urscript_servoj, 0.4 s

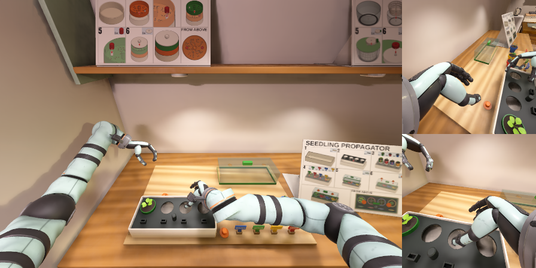R joints 59 35 -67 118 42 -81 142, 451 46 126, 10 65 -76, 99 -17 -1, 48, tips 13 -2 105, 13 81 106, 5 37 62. L joints 59 38 -10 55 127 -119 30, 566 226 200, -48 -45 -76, -76 64 10, 32, tips 12 -17 104, 18 -61 105, 4 -62 105. Torso joints 302. Base. Camera 123 1 596, 86 0 -51, 0 -100 0
servoj([1.0250, 0.6176, -1.1611, 2.0513, 0.7280, -1.4122, 2.4798]) # right
rq_move(102) # right
set_thumb([0.013, -0.002, 0.105]) # right
set_index([0.013, 0.081, 0.106]) # right
set_middle([0.005, 0.037, 0.062]) # right
servoj([1.0333, 0.6557, -0.1709, 0.9522, 2.2144, -2.0726, 0.5257]) # left
rq_move(153) # left
set_thumb([0.012, -0.017, 0.104]) # left
set_index([0.018, -0.061, 0.105]) # left
set_middle([0.004, -0.062, 0.105]) # left
set_torso([0.302])
set_base([0.000, 0.000, 0.0000])

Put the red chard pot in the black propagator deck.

servoj([0.9826, 0.9937, -1.1471, 2.1233, 0.7712, -0.9141, 2.1421]) # right
rq_move(101) # right
set_thumb([0.013, -0.002, 0.104]) # right
servoj([1.0347, 0.6564, -0.1712, 0.9525, 2.2154, -2.0736, 0.5273]) # left
